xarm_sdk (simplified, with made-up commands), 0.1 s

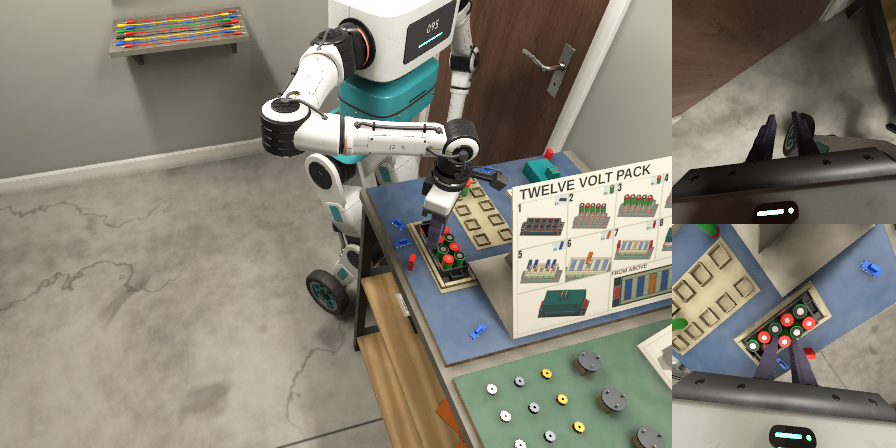R 429 -334 928, 0 0 -100, 21 -98 0, 21. L 110 331 369, 0 0 -100, 57 -82 0, 30. Base. Camera 689 -947 1672, -45 50 -74, 74 67 0
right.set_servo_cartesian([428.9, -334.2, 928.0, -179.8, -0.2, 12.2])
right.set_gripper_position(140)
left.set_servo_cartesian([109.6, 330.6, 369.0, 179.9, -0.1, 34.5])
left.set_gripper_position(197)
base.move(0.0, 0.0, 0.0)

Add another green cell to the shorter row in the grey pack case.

right.set_servo_cartesian([428.9, -334.2, 923.0, -179.8, -0.3, 12.2])
right.set_gripper_position(0)
